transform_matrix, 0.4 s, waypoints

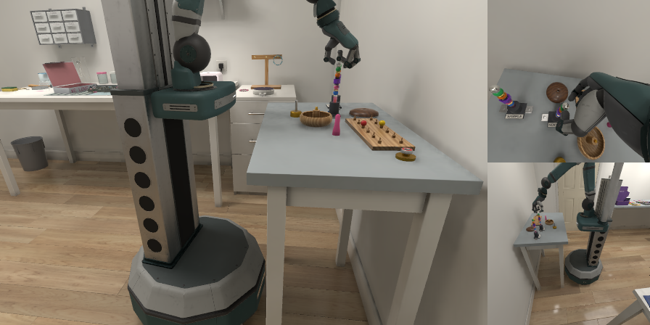R 497 141 954, -14 36 -92, 92 -30 -25, 15, tips 17 26 107, 18 67 108, 6 44 68. Base. Camera 477 -845 1033, -27 88 -39, 96 28 -3
matrix: 0.369 0.919 -0.137 0.497 0.883 -0.300 0.362 0.141 0.291 -0.254 -0.922 0.954; gripper: 0.015; thumb: 0.017 0.026 0.107; index: 0.018 0.067 0.108; middle: 0.006 0.044 0.068
base: 0.000 0.000 0.000

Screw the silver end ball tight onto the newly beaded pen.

matrix: 0.220 0.961 -0.166 0.497 0.947 -0.170 0.271 0.140 0.232 -0.217 -0.948 0.954; middle: 0.006 0.044 0.074
